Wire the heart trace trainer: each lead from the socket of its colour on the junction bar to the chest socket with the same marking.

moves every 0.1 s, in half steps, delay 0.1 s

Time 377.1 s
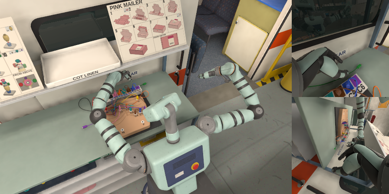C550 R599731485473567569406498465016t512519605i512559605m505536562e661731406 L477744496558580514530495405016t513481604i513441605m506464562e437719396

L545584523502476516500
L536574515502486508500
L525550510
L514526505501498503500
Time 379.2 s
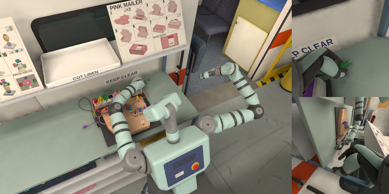C550 R599732485473567569406498465016t512519605i512559605m505536562e660731406 L498774508543587524549500413005t514474603i514449604m506464560e457726410

L499496497t501487496i502512496m500500497
Lt500493498i501506498
Lt500496499i501504499m500500497
hold
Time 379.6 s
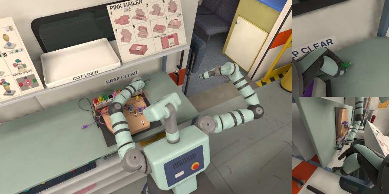C550 R598732485473567569406498465016t512519605i512559605m505536562e660731406 L498774509543587524549500413002t513472603i514451604m506464557e457726410

Lt501494499i501506499m500500497
hold
hold
Lt501493498i501508497m500499499
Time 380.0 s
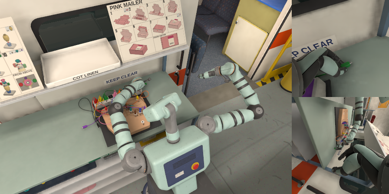C550 R599732485473567569406498465016t512519605i512559605m505536562e660731406 L498774509543587524549500413002t513472603i514450605m506464554e457726410

hold
hold
hold
hold
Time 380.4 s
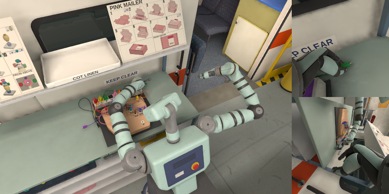C550 R598732485473567569406498465016t512519605i512559605m505536562e660731406 L498774509543587524549500413003t514472604i514451604m506463553e457726410

hold
L498472496t500491497i501510497m500499499
L496444495t500490497
L488414489
L475396483t501490497
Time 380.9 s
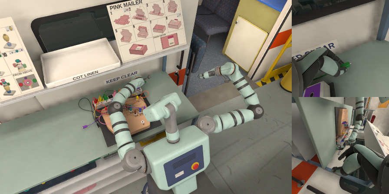C550 R598732485473567569406498465016t512519605i512559605m505536562e660731406 L498766508543587524549500413003t513472604i513451605m506462553e457724410

L451402472i502511496
L429420459
L411442450t501489496i502512495e433474453
L402462446t502486495i503515494e429480445
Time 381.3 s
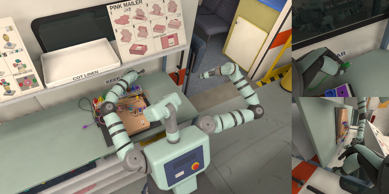C550 R599732485473567569406498465016t512519605i512559605m505536562e660731406 L486747502543587525549500413003t513471604i513451605m506462552e449715403

L399472442t502483494i503517493
L402480434t502480492i503519491
L417484420t503478491i503521489
L436482413500500500500t503476489i503524487
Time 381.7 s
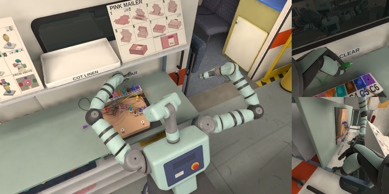C550 R598732485473567569406498465016t512519605i512559605m505536562e660731406 L463741486543587525549501413002t513471604i515451605m506462552e429712384

L463482444507504504500t504476489
L489484481517510511500i504523488
L504484501528518519500t504479491i503521490
L509478501535524523500t503486495i501514494
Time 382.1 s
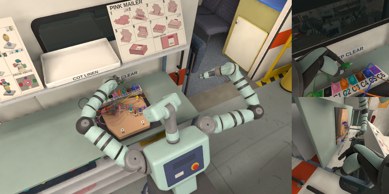C550 R599731485473567569406498465016t512519605i512559605m505536562e660731406 L458738480539586531544512411002t513471604i514452604m506462552e423712376

L511476495538528526500t502491497i501510496
L512476489540528527500e481516478
L518476483540528527500t502487496i503513495e481518478
L523478480539530528500t502489497i502511496e483520482
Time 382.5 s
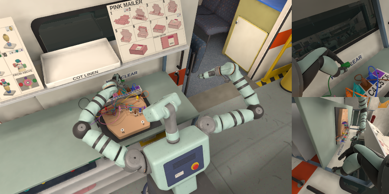C550 R598731485473567569406498465016t512519605i512559605m505536562e660731406 L460733479530582549520545413003t514472604i513451604m506462552e419715372

L524480475537530527500t502488496e482524480
L526480472537530527500t501485495i501514494e483522482
L530482467536532529500t502483493i503517492
L532486464533532530500t502480492i504519491
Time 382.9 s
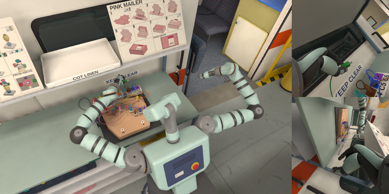C550 R598732485473567569406498465016t512519605i512559605m505536562e660731406 L466729475526572564489568428002t514471604i513451604m506462552e416719366

L534488460533532530500t502478490i504521489
L535490459533534530500t502476489i504523488
L536492454531534528500
L536494450531534528500
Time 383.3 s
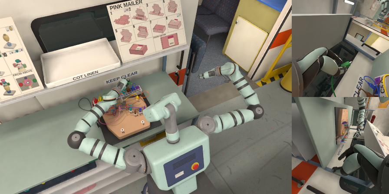C550 R598732485473567569406498465016t512519605i512559605m505536562e660731406 L474727467528561575456577454002t514471604i514452604m506462552e413722362

L537498448531536528500
L536500447529538529500
L535504444529538529500
L535506441529538529500
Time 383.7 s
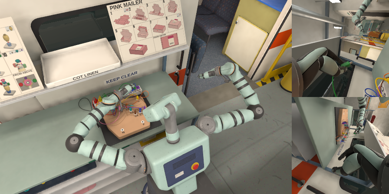C550 R598732485473567569406498465016t512519605i512559605m505536562e660731406 L482726456536550579431571487002t514471604i514451604m506462552e412722357

L530508441527538528500
L529510440526540530500
L527514439524542528500
L524516439524542528500
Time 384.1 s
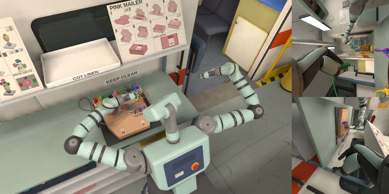C550 R598732485473567569406498465016t512519605i512559605m505536562e660731406 L490729441551542575418551527002t514471604i514451604m506462552e412720353

L520518439523542527500
L518520437521542526500
L513522438520544528500
L509524441519546529500
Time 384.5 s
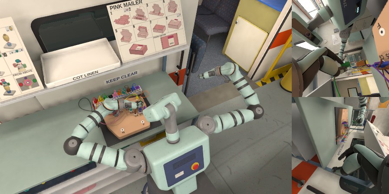C550 R598732485473567569406498465016t512519605i512559605m505536562e660731406 L494734429563541566422530555002t514471604i514451604m506462552e412719352

L505528443515546527500
L500536447514544526500
L496552459510536521500
L497564472507526514500
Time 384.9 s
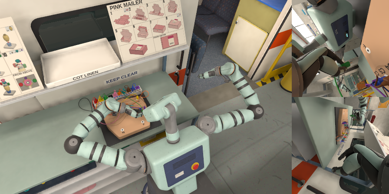C550 R598732485473567569406498465016t512519605i512559605m505536562e660731406 L495742417573548549441507580002t514471604i514451604m506462552e412719353

L498552484503514509500
L498528492499506504500
L499510494t502479491i504521490
Lt501487495i502514494e504494505
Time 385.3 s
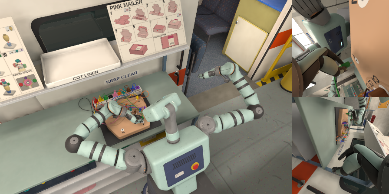C550 R598732485473567569406498465016t512519605i512559605m505536562e660731406 L495752414575551543449503586002t514471604i514451604m506462552e412722356

Lt501491497i502510496
hold
hold
Lt500490497
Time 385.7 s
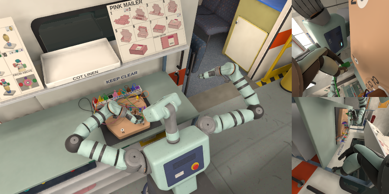C550 R598732485473567569406498465016t512519605i512559605m505536562e660731406 L495752414574551543449503586003t514472604i514451604m506462552e412721356

hold
L501498498
hold
hold
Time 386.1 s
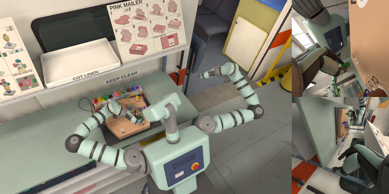C550 R598732485473567569406498465016t512519605i512559605m505536562e660731406 L495752414574551543449503586003t514472604i514452604m506462552e412721356

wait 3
L499502497503500502500
L499508497505500503500
L499510497
L499508497502500501500
